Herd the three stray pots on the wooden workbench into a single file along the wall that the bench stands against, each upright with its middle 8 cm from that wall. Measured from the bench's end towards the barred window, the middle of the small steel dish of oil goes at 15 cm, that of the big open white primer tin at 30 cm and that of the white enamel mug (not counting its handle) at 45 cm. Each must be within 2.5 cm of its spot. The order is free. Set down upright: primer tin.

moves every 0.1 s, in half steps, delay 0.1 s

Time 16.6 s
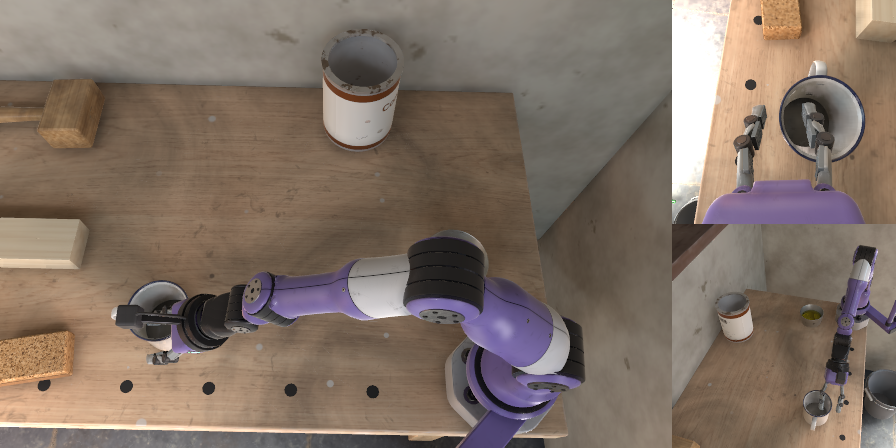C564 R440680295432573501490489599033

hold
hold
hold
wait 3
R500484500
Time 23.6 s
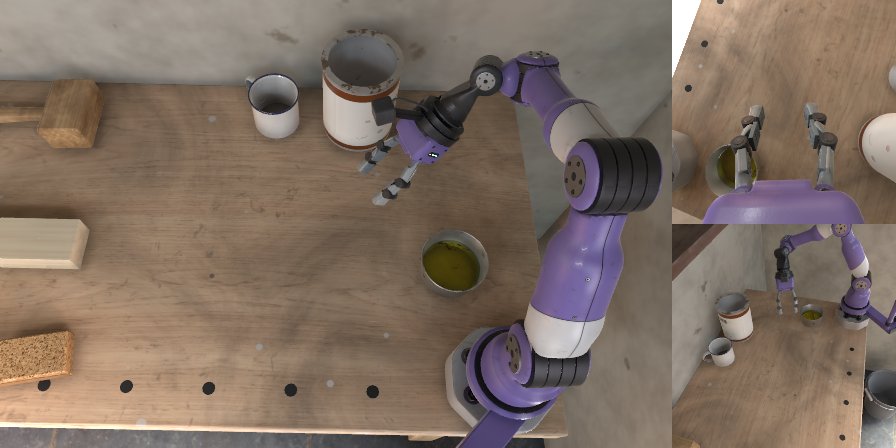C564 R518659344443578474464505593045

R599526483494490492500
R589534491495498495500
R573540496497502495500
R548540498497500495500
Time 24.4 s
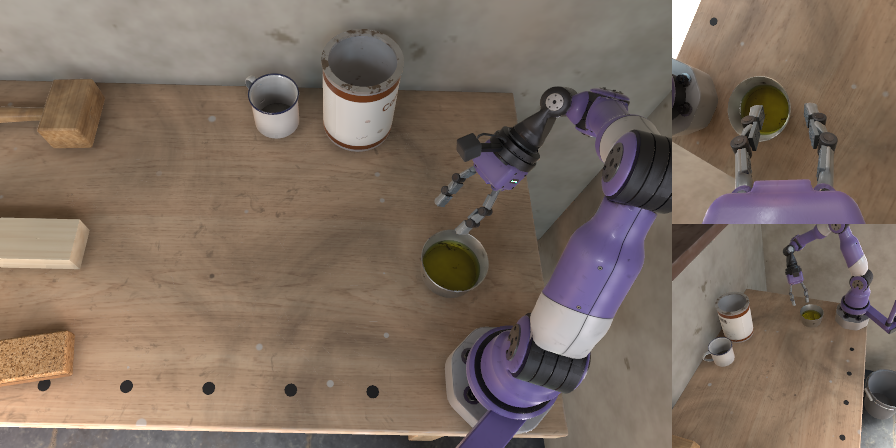C564 R546671339450579465456512589045

R500500500
R500504500
R496518501
R492536500
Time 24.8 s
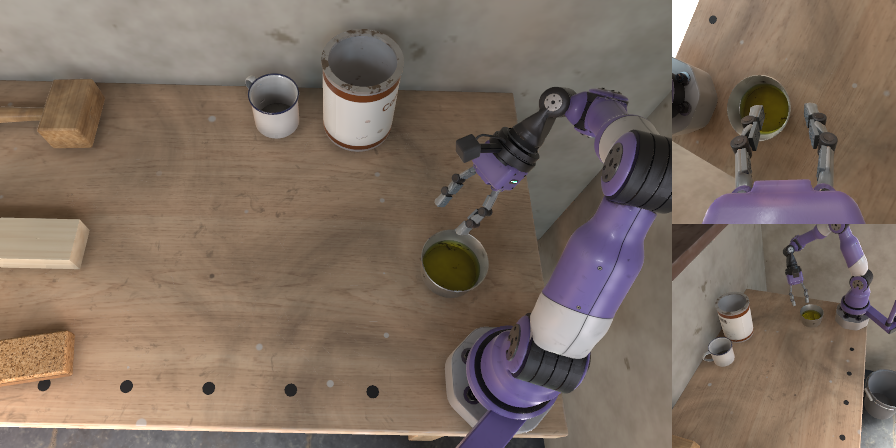C564 R546671339450579465456512589044

R489550495
R489556493
R491546494
R493532496
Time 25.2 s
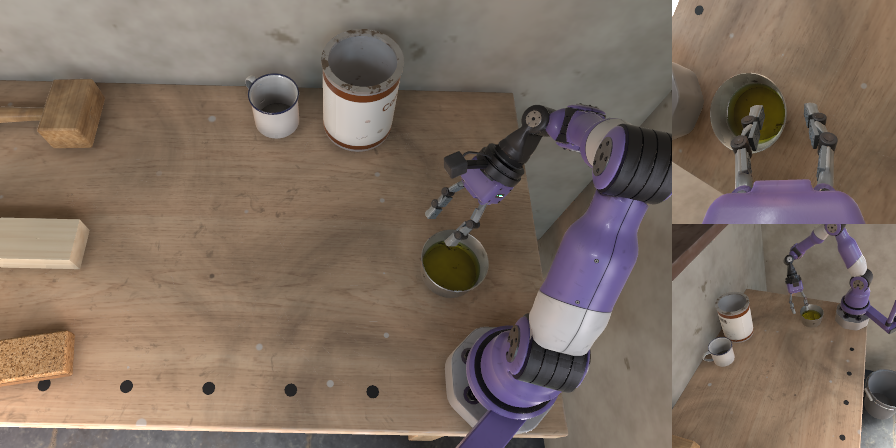C564 R543682339450579464456513589045

R496516499
hold
hold
R500498500500500500460
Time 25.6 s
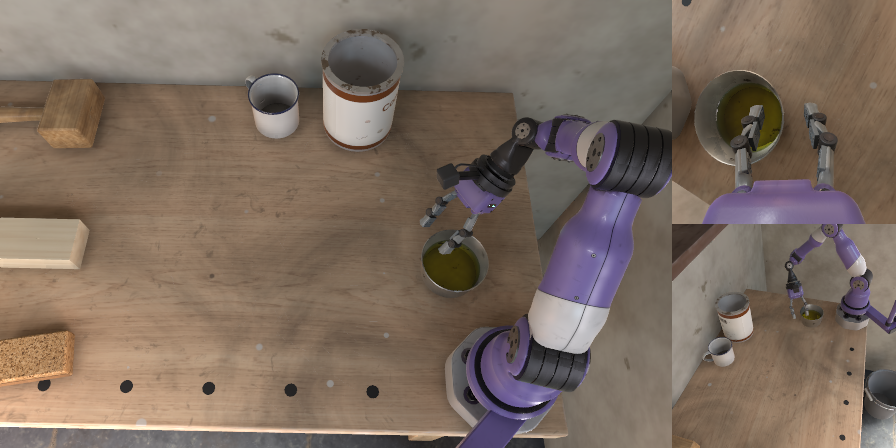C564 R542686338450579464456513589045

R500500498500500500460
R500500500500500500460
hold
R500500500500500500462
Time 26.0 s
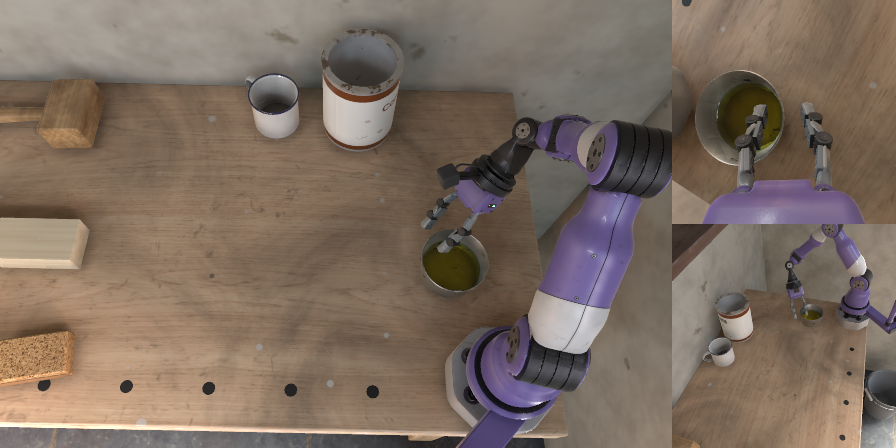C564 R543686338450579465456512589038

hold
hold
hold
hold
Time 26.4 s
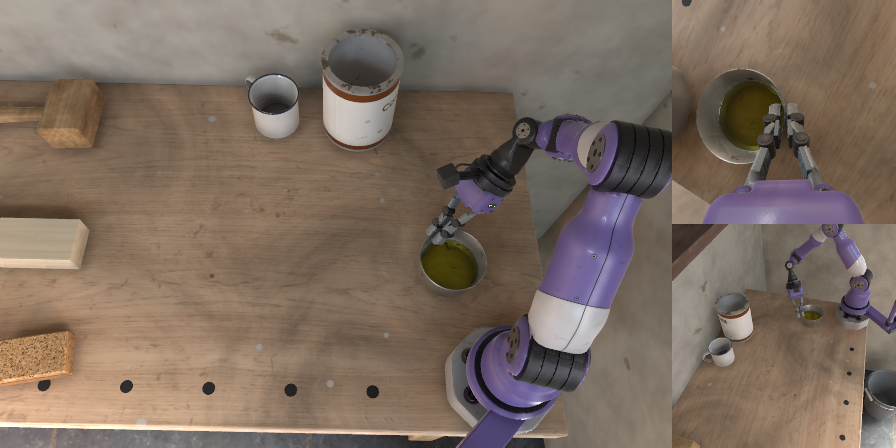C564 R543686338450579465456512589005

hold
hold
hold
hold
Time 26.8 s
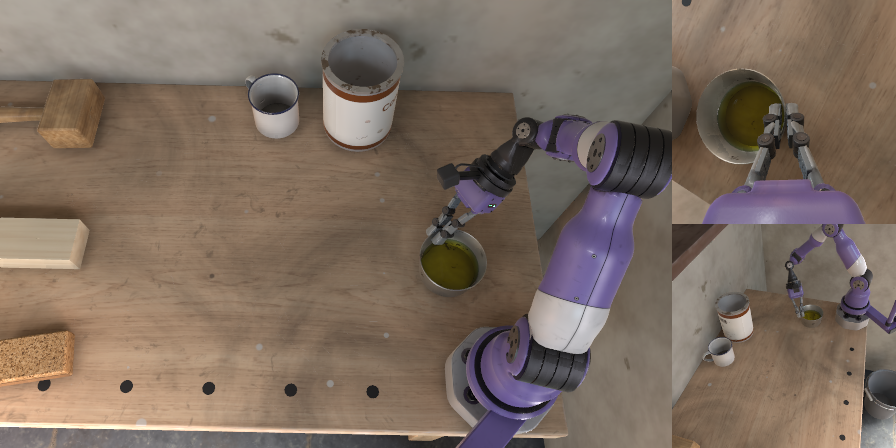C564 R543686338450579465456512589004

hold
R500484500
R499466504500502500500
R491456518500510500500
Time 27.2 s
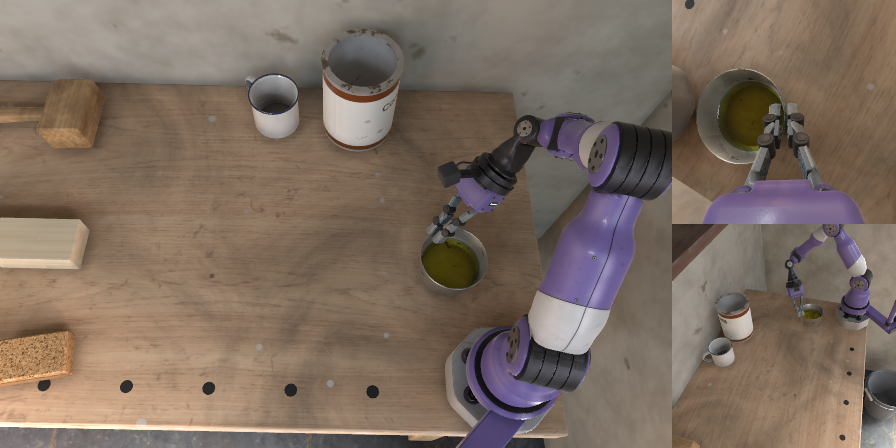C564 R542683338450579465457512589004

R481456534500516500500
R469466556500524500500
R461480573500532502500
R461490573500536502500
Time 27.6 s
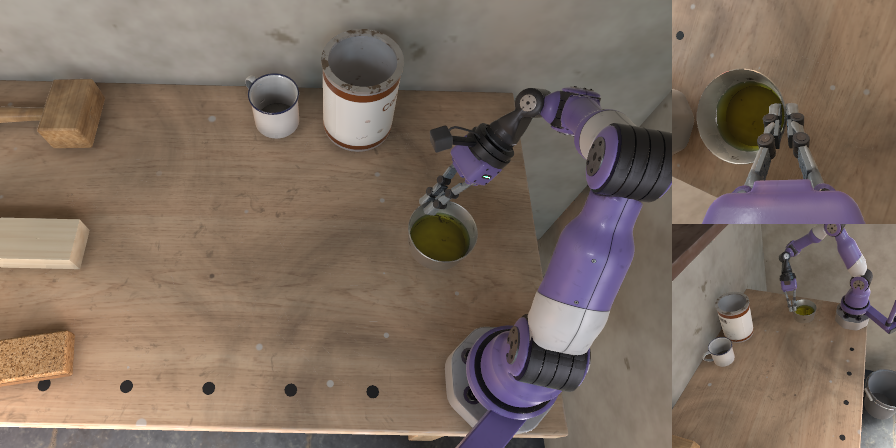C564 R539676346447580471468512594004

R466496570500538502500
R478498565500538500500
R491500560500538500500
R506500551502538500500
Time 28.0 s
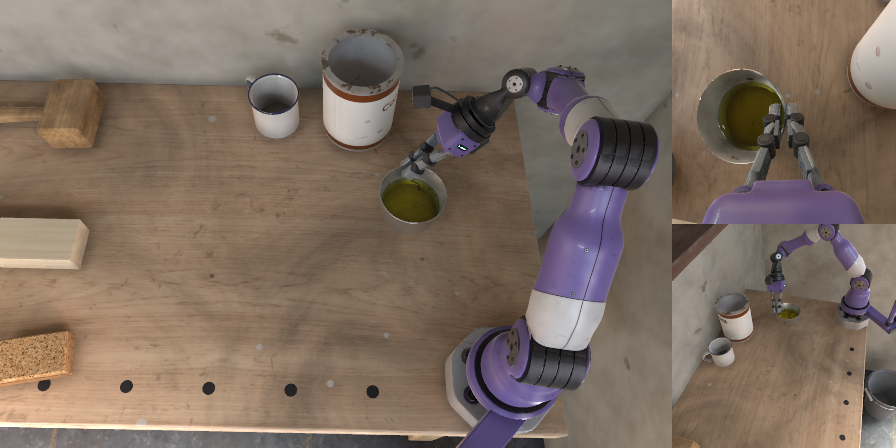C564 R531674363440579489498513599004

R516500543502538500500
R526500535500538500500
R533500527500536500500
R536498519500536500500
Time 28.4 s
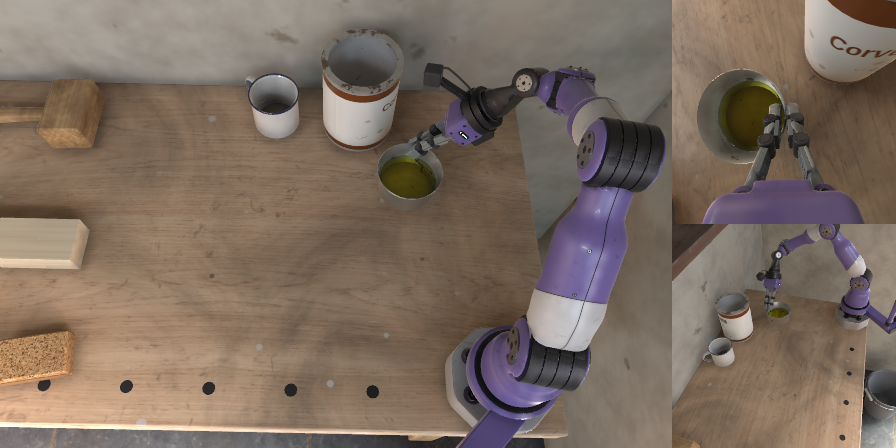C564 R535674372439579507526512596004

R538500514498538500500
R538500512498538500500
R541500510500536500500
R540500512500536500500
